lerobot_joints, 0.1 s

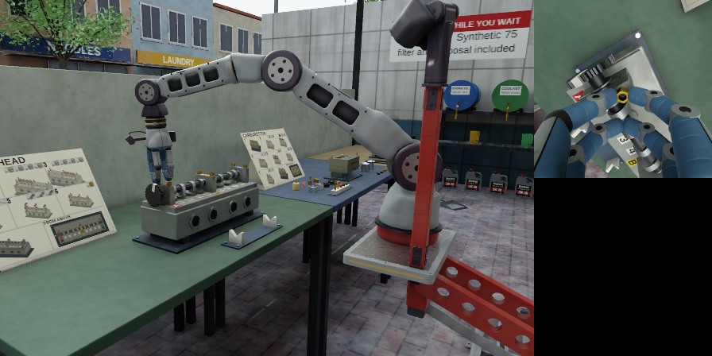R joints -23 51 54 -2 78 51, 947 275 198, -4 -6 -100, 89 -46 0, 9, tips 18 -12 147, 18 12 147, -18 6 144, -18 -7 144. Torso joints 391. Base. Camera 56 1088 441, 53 -83 -20, -84 -54 2
{"j1.pos": -23.5, "j2.pos": 50.9, "j3.pos": 54.2, "j4.pos": -2.4, "j5.pos": 78.3, "j6.pos": 51.3, "grip.pos": 7, "thumb_x.pos": 17.9, "thumb_y.pos": -12.4, "thumb_z.pos": 146.5, "index_x.pos": 18.4, "index_y.pos": 12.4, "index_z.pos": 146.7, "middle_x.pos": -18.4, "middle_y.pos": 6.0, "middle_z.pos": 143.9, "ring_x.pos": -18.4, "ring_y.pos": -6.9, "ring_z.pos": 144.1, "t1.pos": 391.4, "forward.pos": 0.0, "left.pos": 0.0, "turn_left.pos": 0.0}

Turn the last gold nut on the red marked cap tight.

{"j1.pos": -23.5, "j2.pos": 50.8, "j3.pos": 54.3, "j4.pos": -0.5, "j5.pos": 78.9, "j6.pos": 79.4, "grip.pos": 0, "thumb_x.pos": 18.1, "thumb_y.pos": -4.8, "thumb_z.pos": 143.5, "index_x.pos": 18.4, "index_y.pos": 1.7, "index_z.pos": 142.6, "middle_x.pos": -18.4, "middle_y.pos": 2.8, "middle_z.pos": 142.6, "ring_x.pos": -18.4, "ring_y.pos": -3.5, "ring_z.pos": 142.9, "t1.pos": 391.4, "forward.pos": 0.0, "left.pos": 0.1, "turn_left.pos": 0.0}
